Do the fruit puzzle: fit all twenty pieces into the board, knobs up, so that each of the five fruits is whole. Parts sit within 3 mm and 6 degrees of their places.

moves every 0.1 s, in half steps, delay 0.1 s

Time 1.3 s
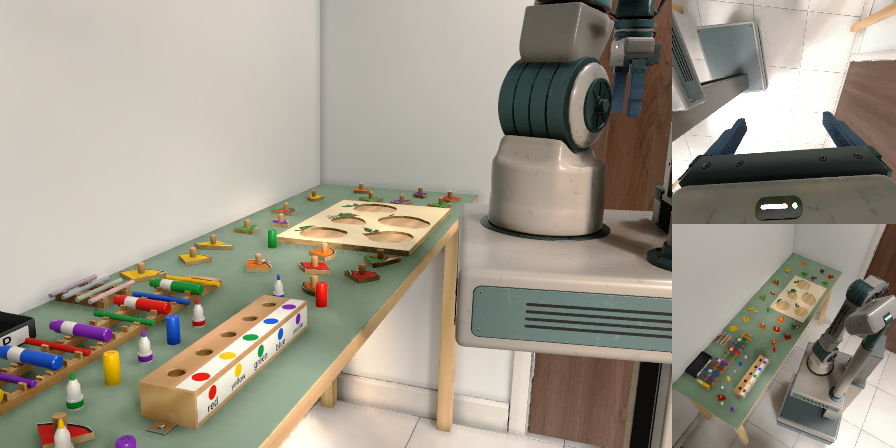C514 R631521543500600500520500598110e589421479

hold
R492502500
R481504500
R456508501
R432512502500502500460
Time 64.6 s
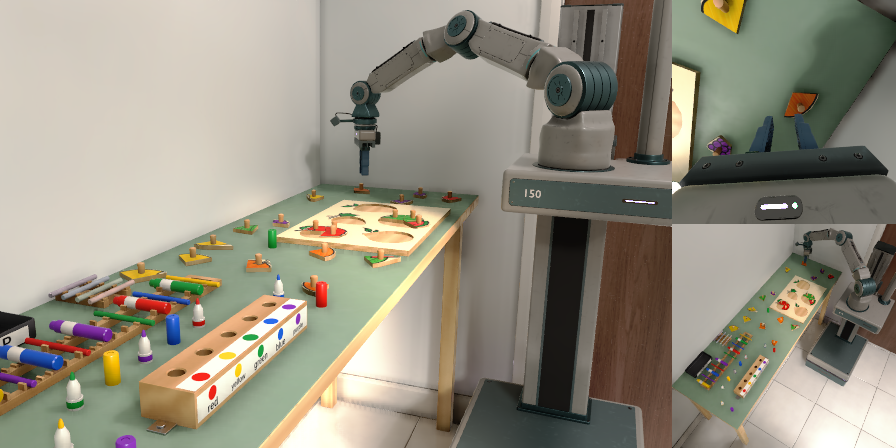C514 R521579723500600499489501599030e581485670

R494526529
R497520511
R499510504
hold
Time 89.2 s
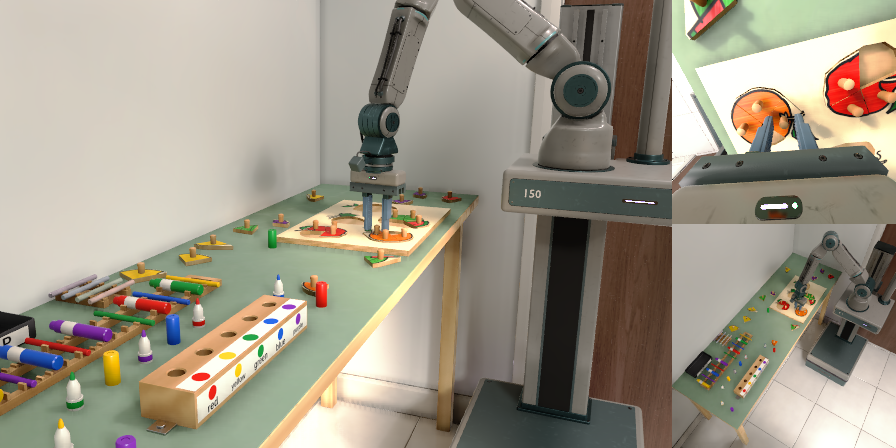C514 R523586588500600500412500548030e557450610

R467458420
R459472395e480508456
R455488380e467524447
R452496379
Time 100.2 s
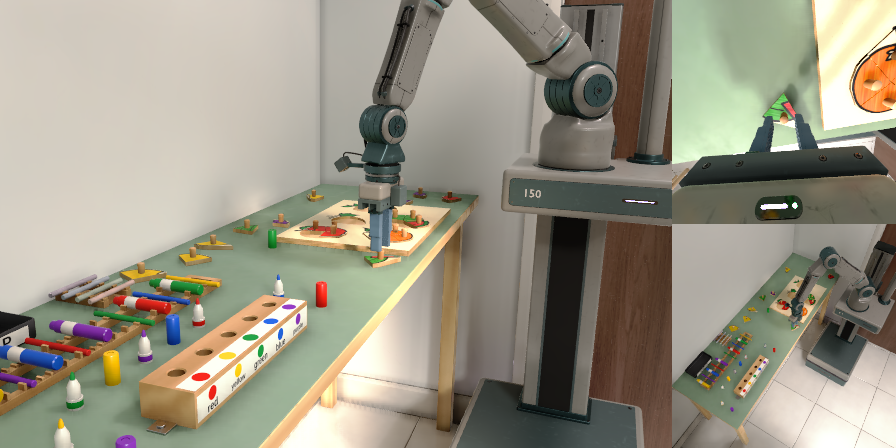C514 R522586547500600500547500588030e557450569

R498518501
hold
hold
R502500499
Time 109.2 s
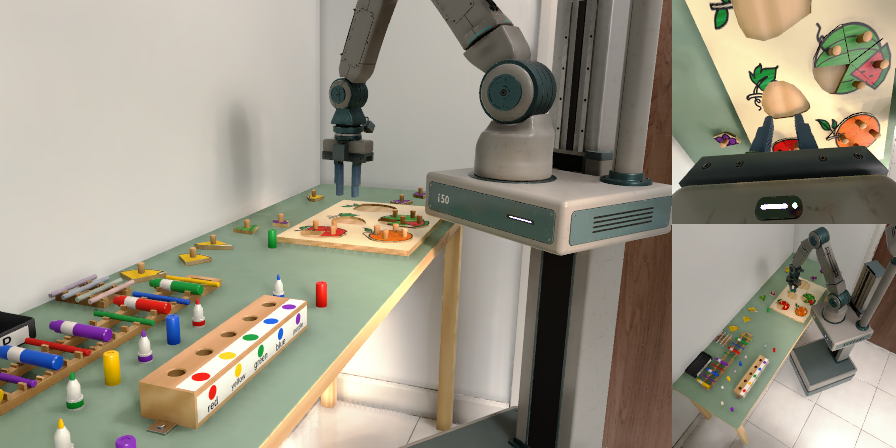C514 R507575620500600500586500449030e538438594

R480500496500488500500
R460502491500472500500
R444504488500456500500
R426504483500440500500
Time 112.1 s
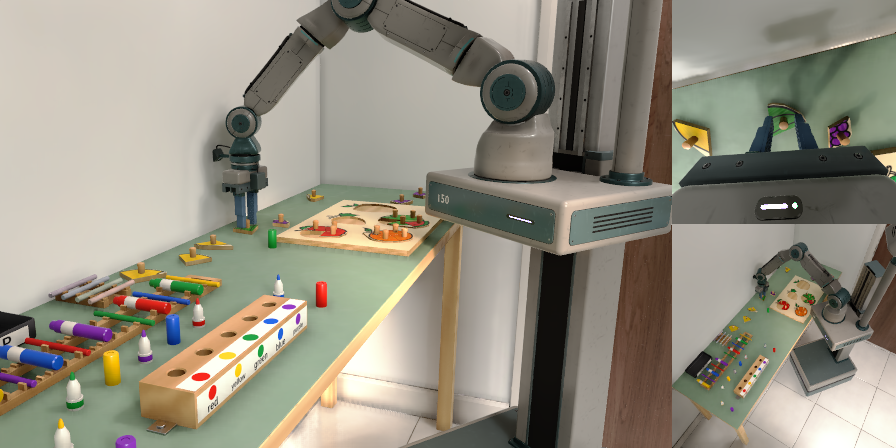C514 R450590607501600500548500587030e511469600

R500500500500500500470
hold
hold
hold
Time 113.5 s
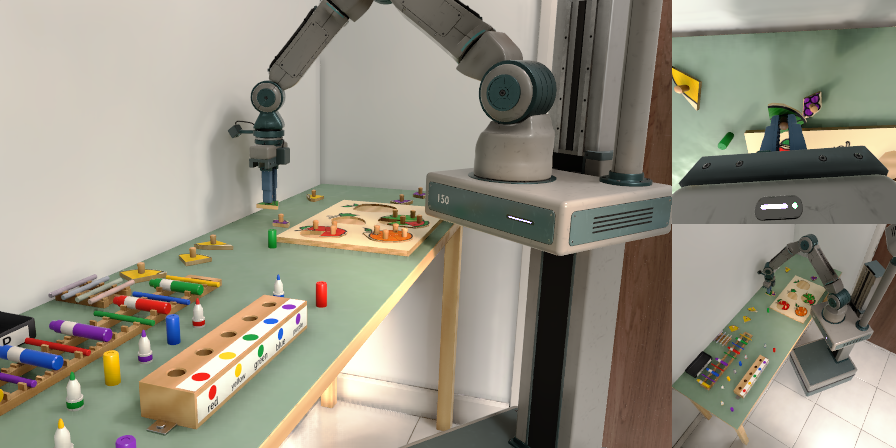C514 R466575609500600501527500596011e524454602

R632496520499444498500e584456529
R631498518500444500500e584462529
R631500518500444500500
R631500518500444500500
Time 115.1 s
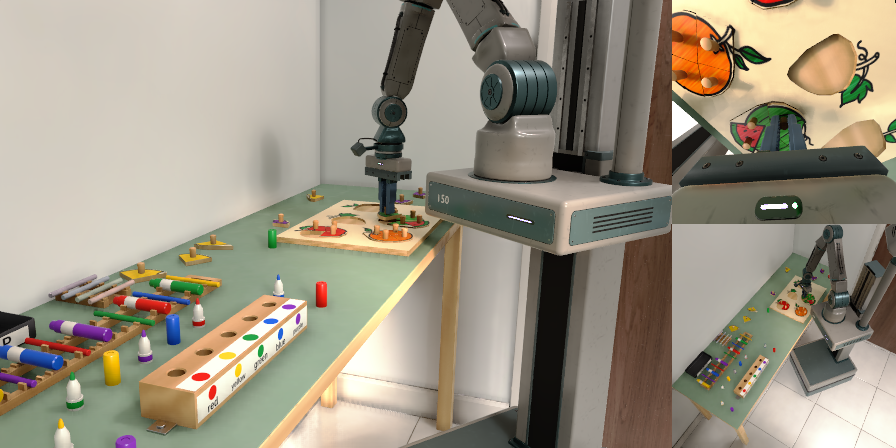C514 R531584619501600500437500578011e558442615

hold
R499502498
R499506496501502502500
R499510496
R502510499500500500500
R504508501
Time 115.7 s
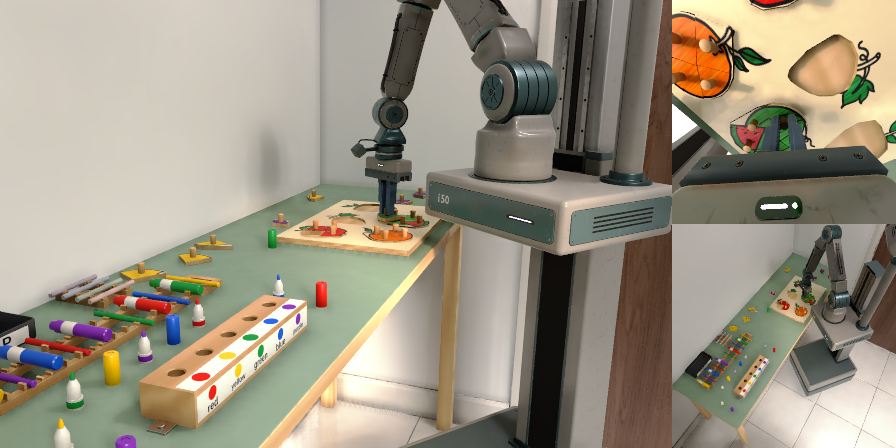C514 R531586619500600500438500579011e555443615

R507504502
R506506500
R502508501
R498508501
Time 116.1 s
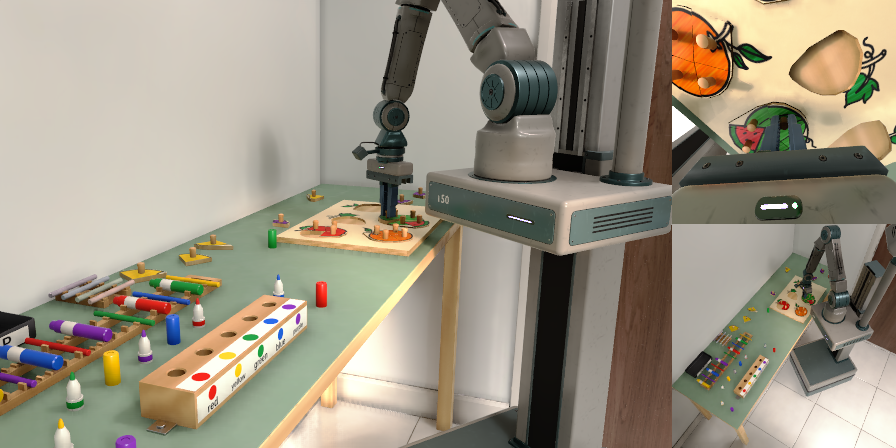C514 R532587619500600500438500578011e555443615

R496506499
hold
R500502500
hold
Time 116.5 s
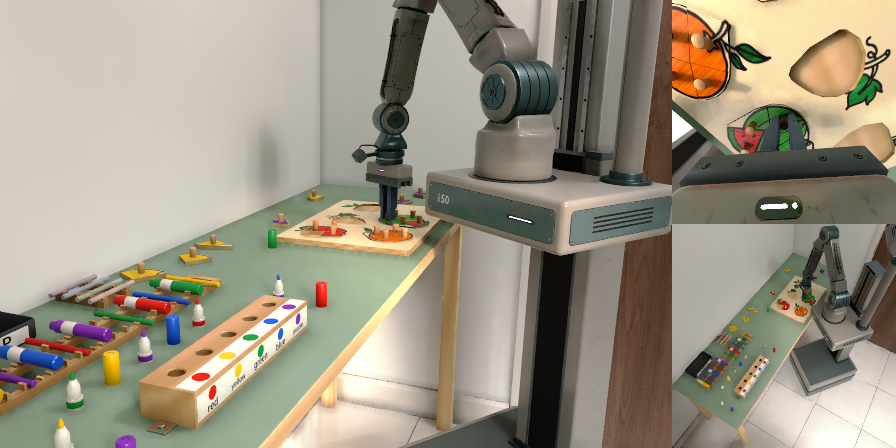C514 R531588619500600500438500578011e553444615

hold
R500502500500500500519
hold
R501500502
hold
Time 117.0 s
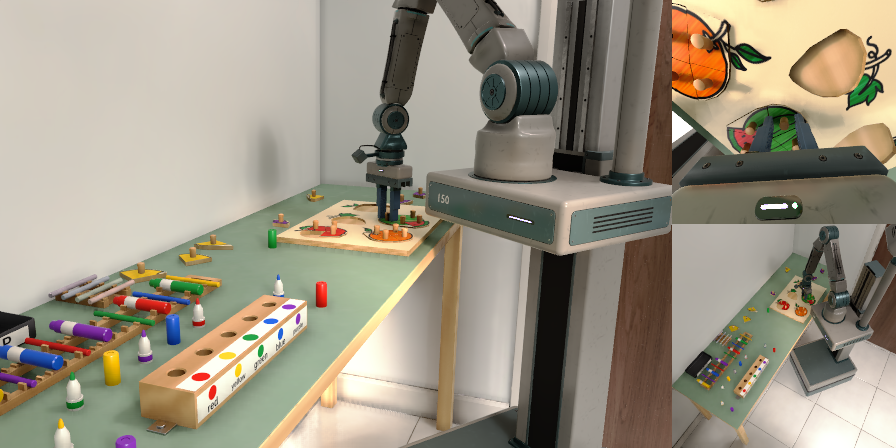C514 R531588619500600500438500578030e552444615

hold
hold
R499488498
R494472495
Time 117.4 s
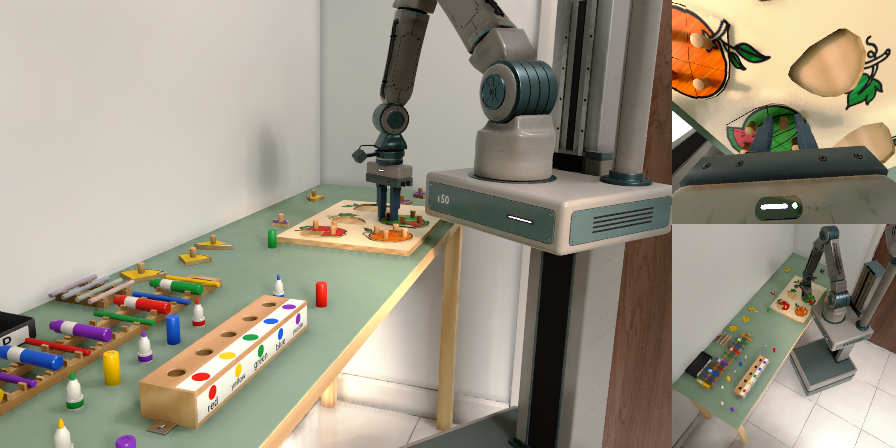C514 R531588619500600500438500578030e553444615

R478456482500506500500
R455450464500510500500
R425460439500518500500
R405476422500522500500
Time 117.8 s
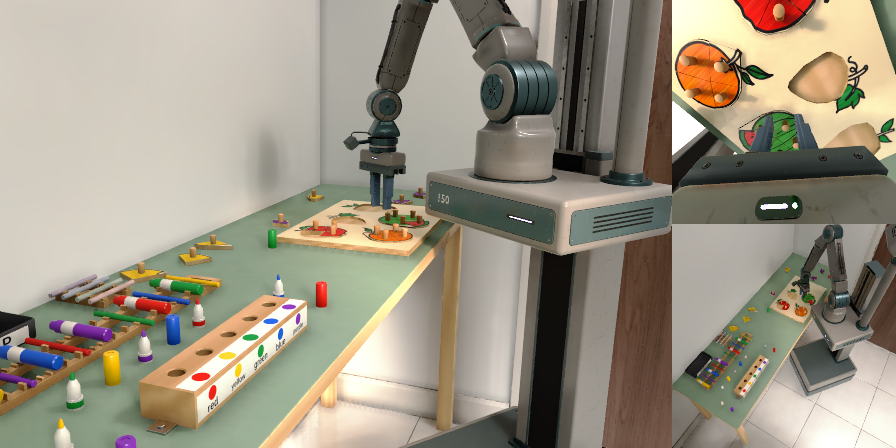C514 R523579612500600500444500583030e555438609

R392490414500526500500e426504458
R389496413498526501500e423512461
R392500414498528501500e423518459
R391502412500526500500e424520456
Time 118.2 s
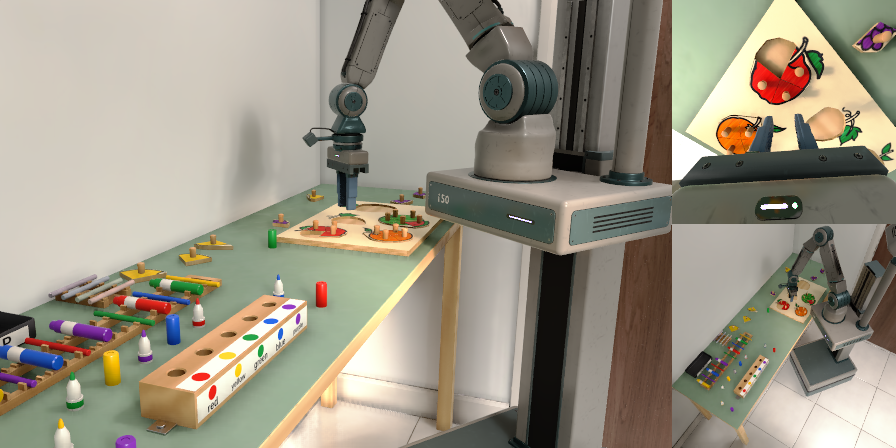C514 R504577597500600500457500590030e544439603

R391500412500526500500e430524455
R392500414498526501500e432526454
R393500416498526501500e433530452
R392500414500526500500e435532451
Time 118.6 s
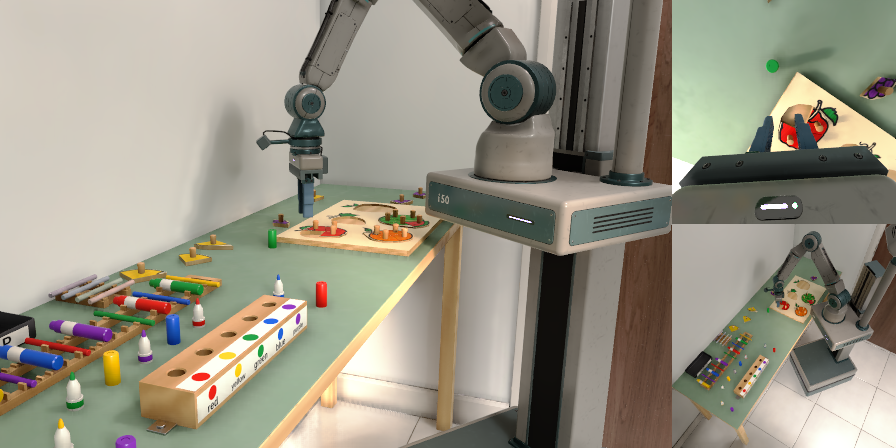C514 R482578579501600500475500597030e529444593

R391500412501526502500e436538448
R392500414501528502500e438540448
R392500414500528500500
R392500414500526500500
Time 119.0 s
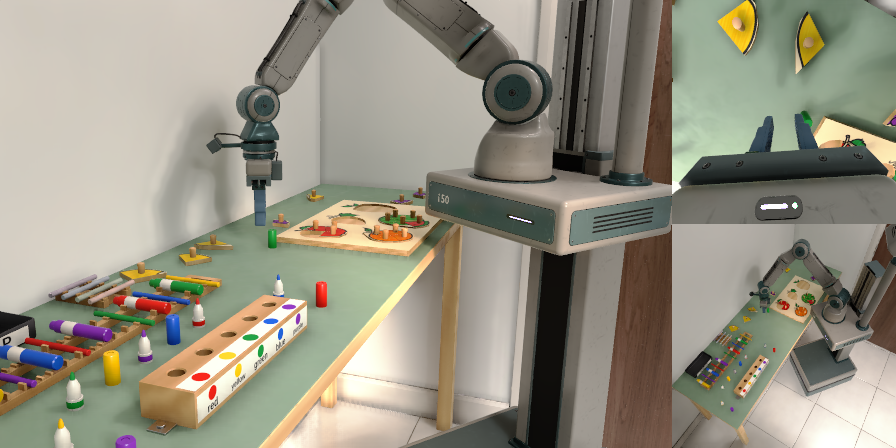C514 R460578561500600500494500600030e516451583

R392500414499526502500
R393498416499526502500
R393498416500526500500e447572437
R394500415500526500500e448582434
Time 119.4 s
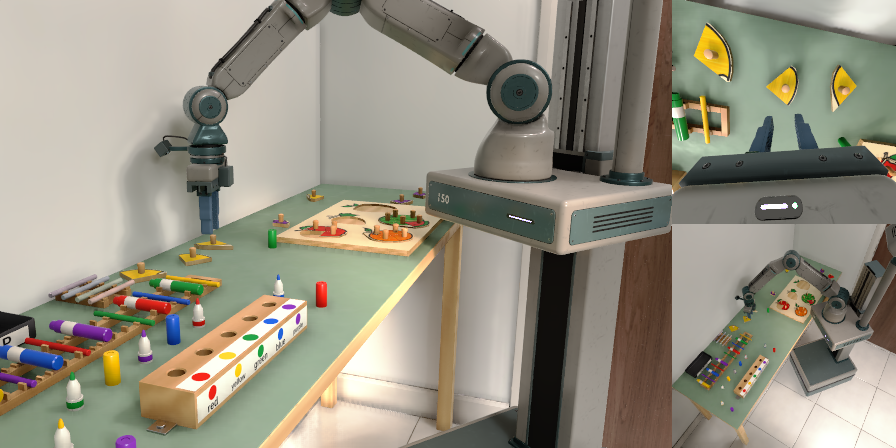C514 R438577544500600500513500599030e504463570

R400502420501524502500e456586432
R411504429501522502500
R429514445501518502500
R447524462499512502500
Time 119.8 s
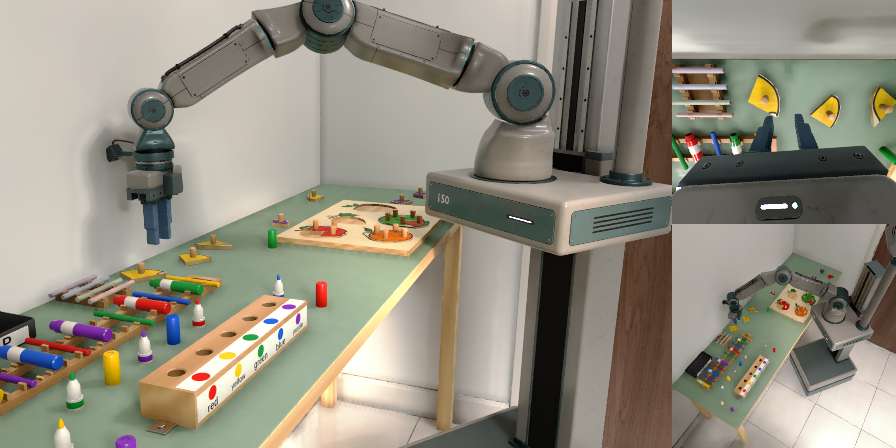C514 R419578528501600500529499596030e495480556

R469526480
R487522491
hold
R500504500
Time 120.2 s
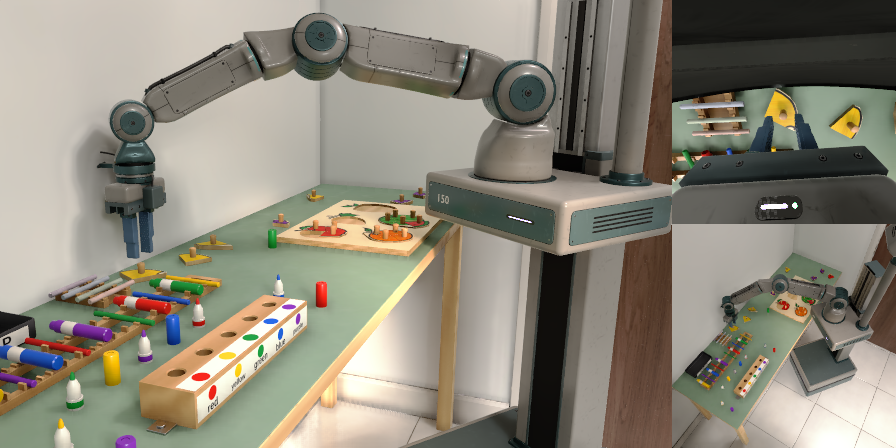C514 R414583524500600500533500595030e492492549

hold
hold
R500508500
R499516498
R499524498
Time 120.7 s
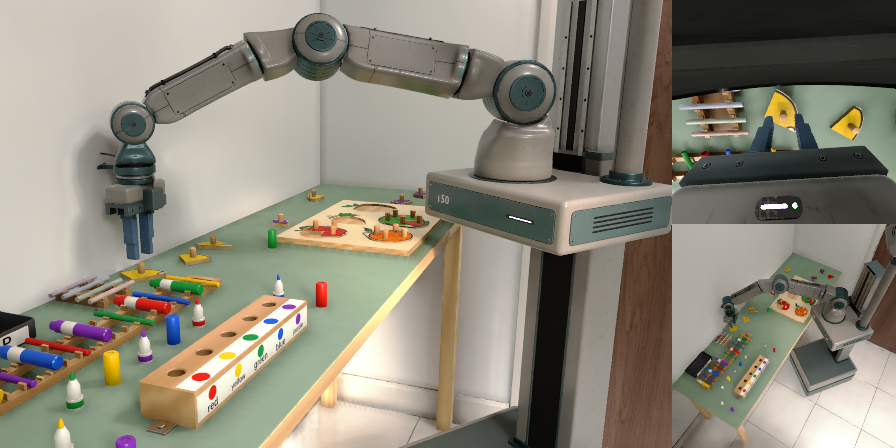C514 R414584524500600500532500595030e492493549

R499526498
R500524500
R500518500
R498508501
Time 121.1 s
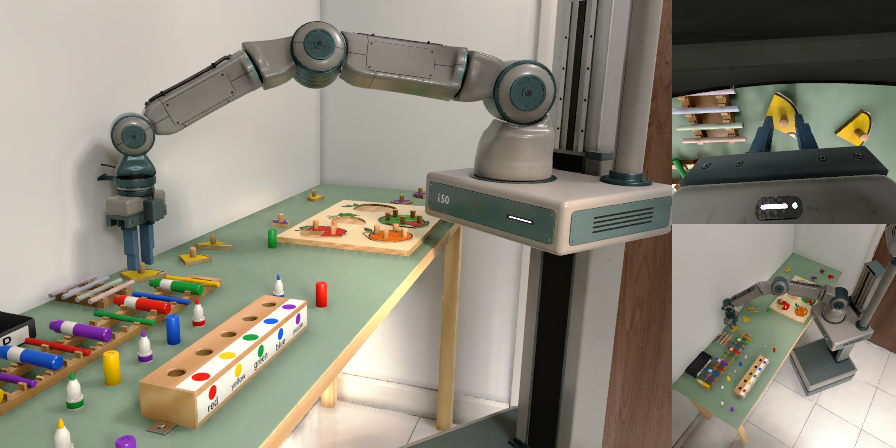C514 R414589523500600500532500595030e491496549

R501504502
hold
R500500500500502500470
hold
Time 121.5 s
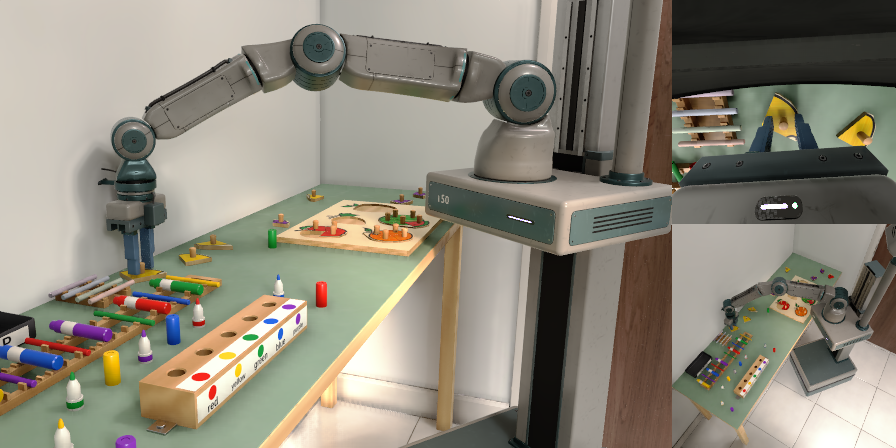C514 R414590524500600500532500595029e491497548

hold
hold
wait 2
R501488502
R503474503
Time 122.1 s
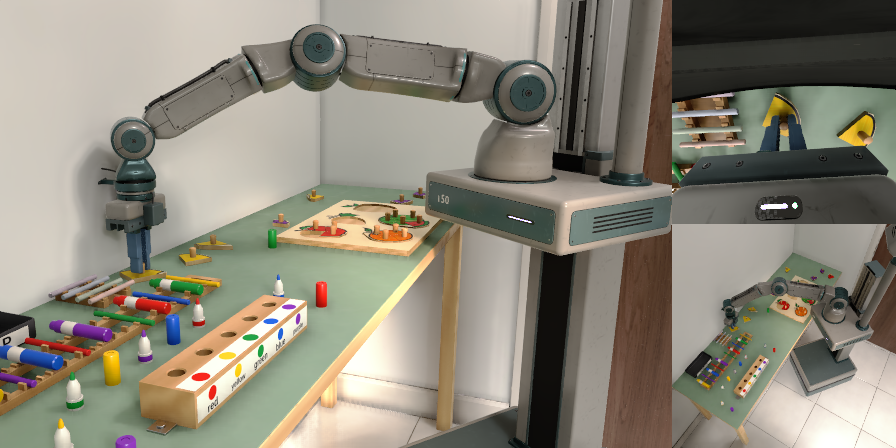C514 R413589523500600500533500594011e491497548

R512450513500502500500
R527436527500508500500
R548434554500518500500
R570448577499526498500e541388565
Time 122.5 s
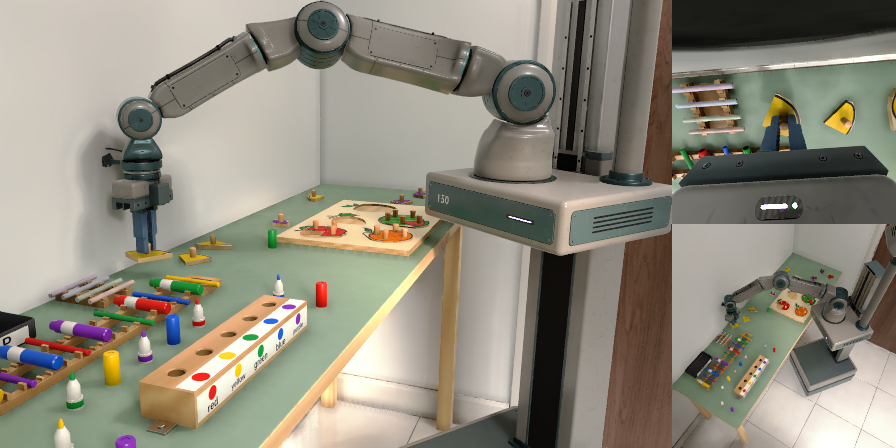C514 R418578529499600500539500592011e494481554

R584468591499530498500e546396569
R590484596499532498500e548410563
R591494598501534498500e548424554
R591498598501534498500e549434550
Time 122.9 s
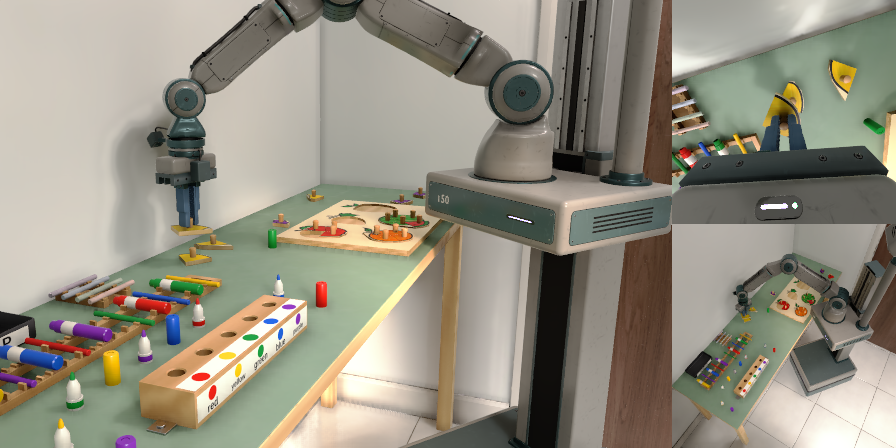C514 R436574548500600500558500581011e504462567

R591500598500532500500e550440547
R591500598500532500500e549446544
R591500598499534498500e548454542
R591500598499534498500e548460540
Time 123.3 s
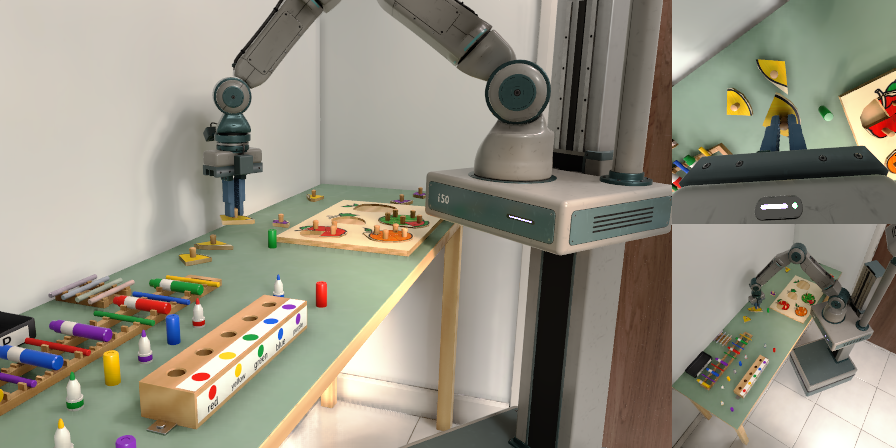C514 R454574568500600500576501565011e514451576

R591500598500534500500e548464542
R591500598502532499500e548468542
R589500598501532498500
R589500598499534498500
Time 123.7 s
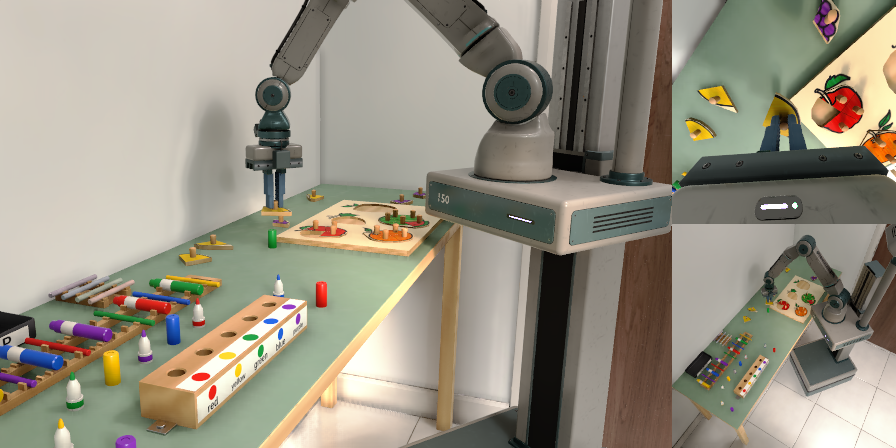C514 R470574586500600500587500548011e522445583

R589500598500534500500
R591500598500534500500
R588500596500532500500
R589500598500532500500
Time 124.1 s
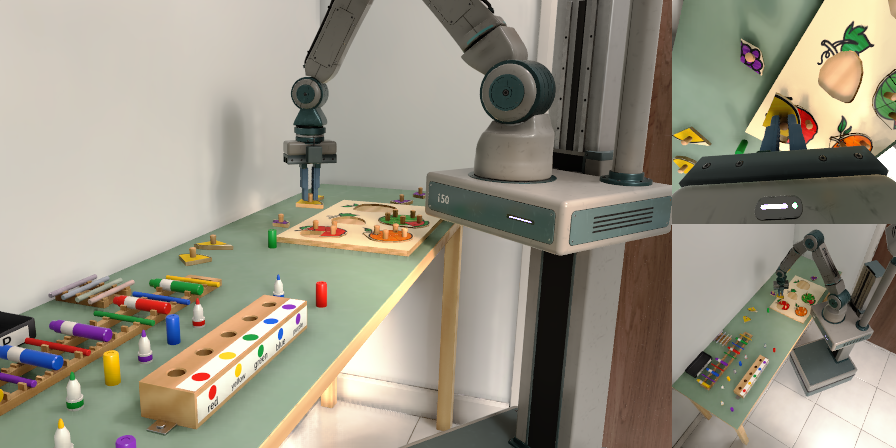C514 R488574606500600500597500526011e532441591

R589500598500534500500
R591500598501534498500e555496548
R591500598501534498500e555498548
R591500600500532500500e554500546
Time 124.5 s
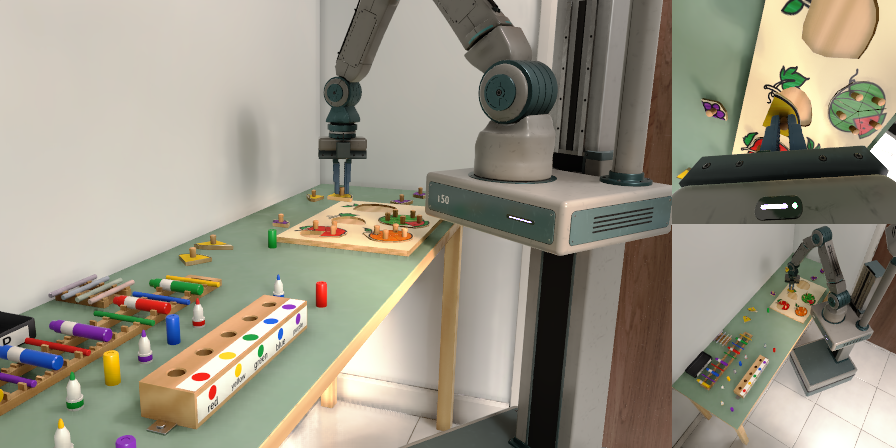C514 R506574626500600500600500503011e542439601

R589500598500532500500e551504543
R586502595500532500500
R578512585500530500500
R568522573502526499500
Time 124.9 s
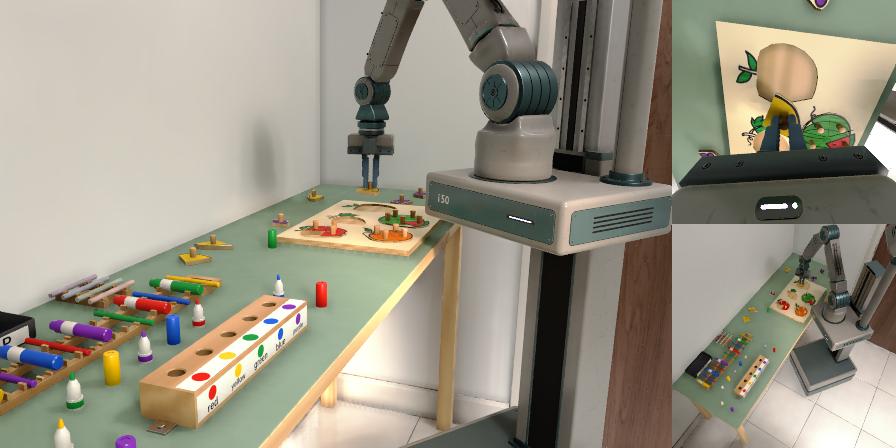C514 R524574646500600499598500480011e553440610

R547536552502518499500
R528544531
R513540515500502500500
R504526505
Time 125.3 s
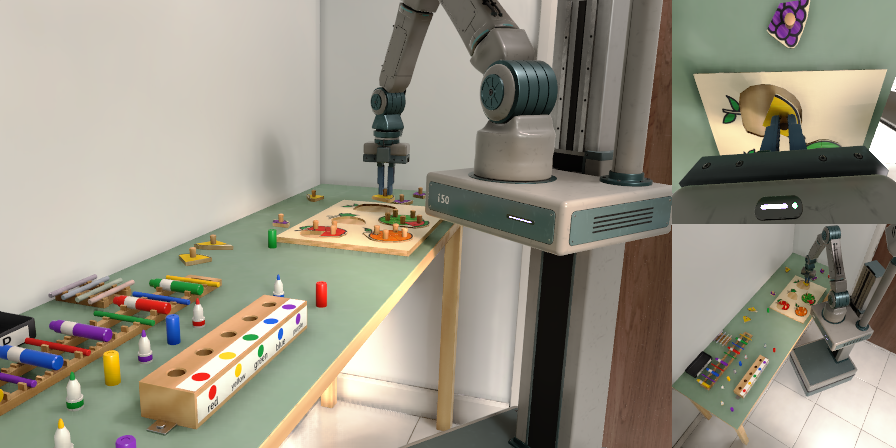C514 R533583656500600500595500470011e556447620

R500512500
hold
hold
hold
hold
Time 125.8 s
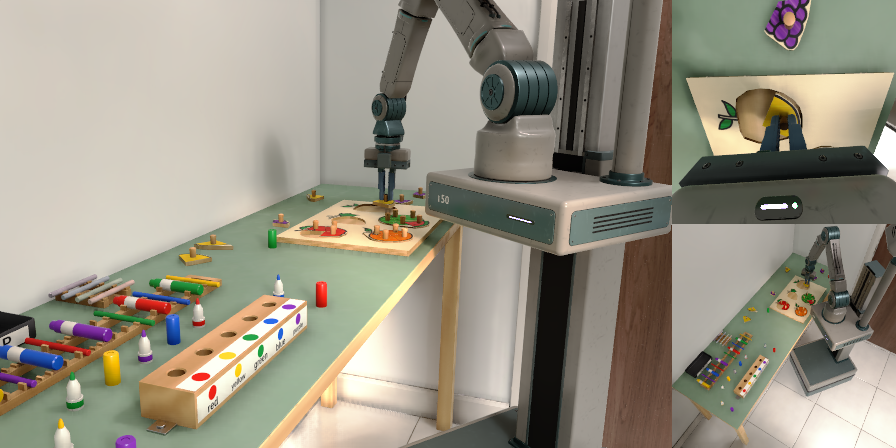C514 R533584656500600500595500470011e555448621

R499504498
R501508496
R501512496500502500500
R499512498
R499510498
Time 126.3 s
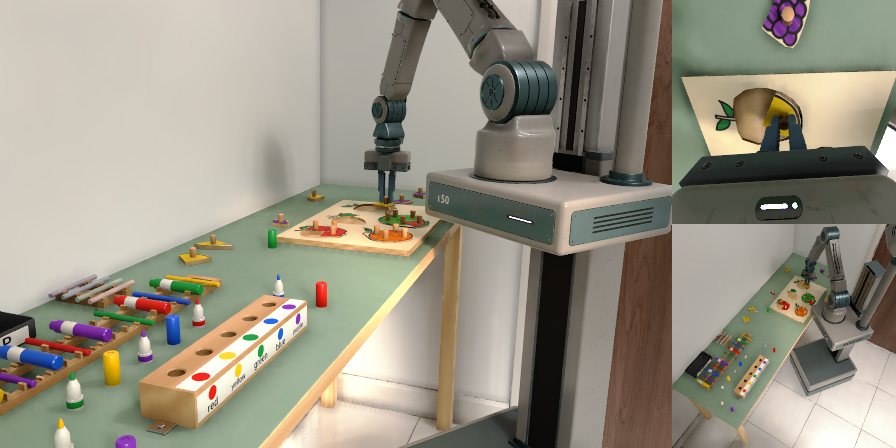C514 R533586655500600500595500469011e555449621

R500508500
R503508497
R508508498
hold
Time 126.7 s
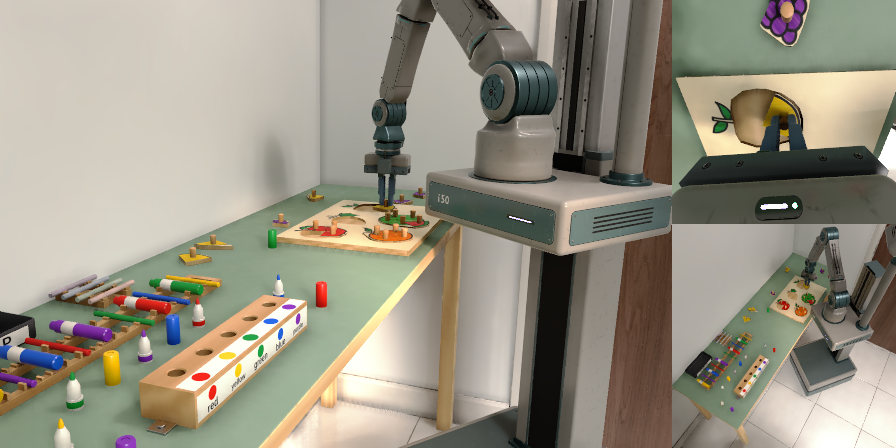C514 R534588655500600500595500469011e554450622

R504502499
hold
hold
R502502499500500500519
hold
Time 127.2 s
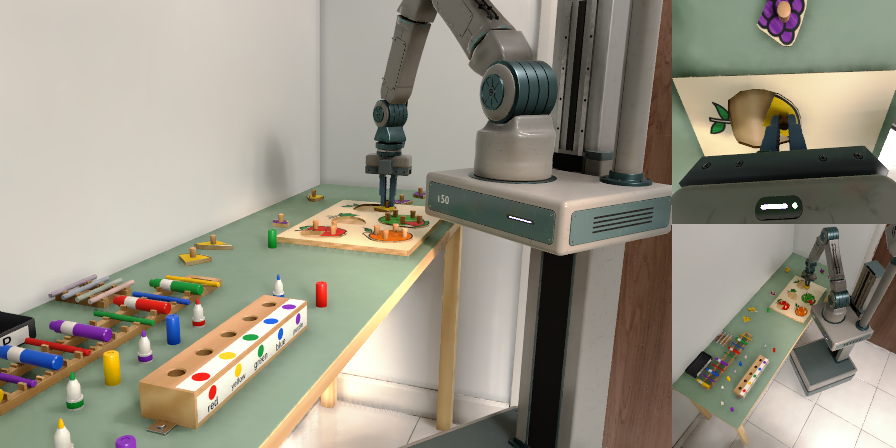C514 R534588655500600500595500469011e554450622

hold
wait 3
R500488500
R503474503500498500500
R520456517500492500500
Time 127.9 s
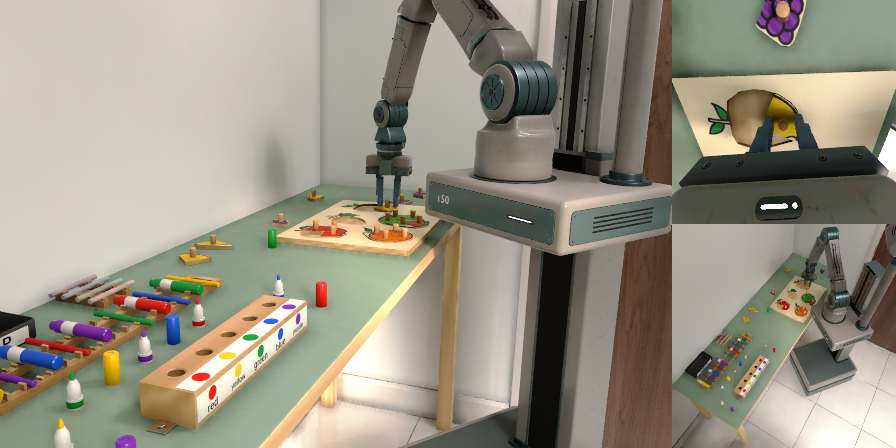C514 R534587655500600500595500469030e555449621

R540450536500484500500
R566458559500474500500e575486513
R586474576500464500500e588502527
R600490587500458500500e591516537
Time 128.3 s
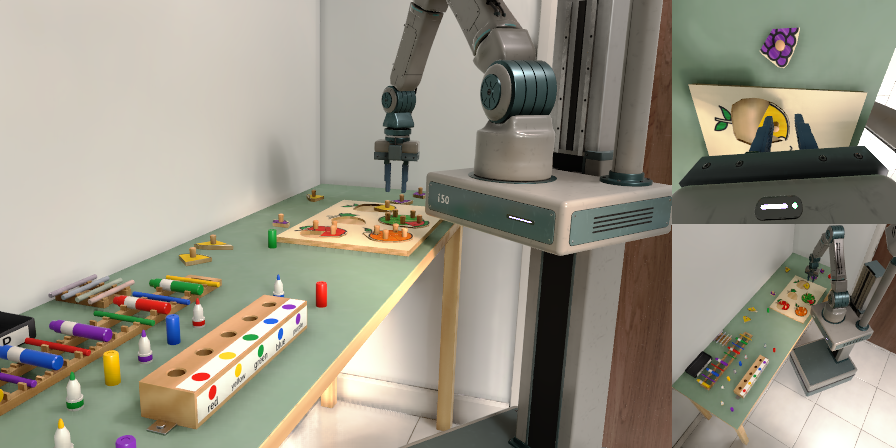C514 R541579661500600500598500479030e564445621

R603498590500458500500e586526536
R600500588500458500500e584532535
R600500587500458500500e581536532
R591500579502462499500e573538528
